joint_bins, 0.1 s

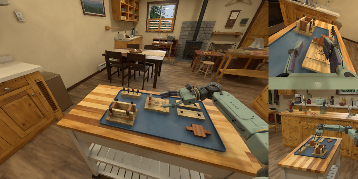R joints 70 94 -88 81 -15 88 -98, 710 -65 1003, -12 94 -31, 96 19 19, 64. Torso joints 614. Base. Camera 243 18 1364, 82 17 -55, 20 -98 0

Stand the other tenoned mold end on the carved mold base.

131 135 131 129 117 140 113 137 128 128 128 128
